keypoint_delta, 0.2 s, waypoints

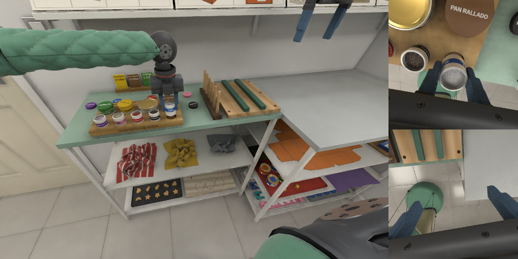R 356 89 516, 0 100 0, 94 0 34, 110. L -96 325 493, 0 100 0, 98 0 20, 39. Base. Camera 397, 0 67 74, 100 0 0

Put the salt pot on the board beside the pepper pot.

R500500500 L500505500492500497509500501 B500500500
